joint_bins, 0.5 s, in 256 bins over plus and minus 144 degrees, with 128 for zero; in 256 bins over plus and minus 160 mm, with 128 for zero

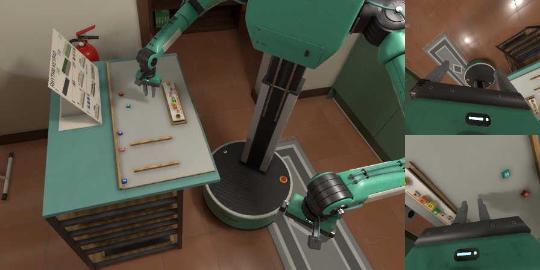R joints -44 36 23 109 41 -73 -25, 227 -554 79, 1 -1 -100, 32 -95 2, 25. L joints 57 41 -61 93 66 -95 44, 630 245 303, 0 0 -100, 0 -100 0, 110. Torso joints 888. Base. Camera 1039 115 1063, -57 -26 -78, -48 87 6

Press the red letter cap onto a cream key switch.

135 131 134 113 134 126 133 59 128 128 128 128 128 128 128 255 128 128 128 128
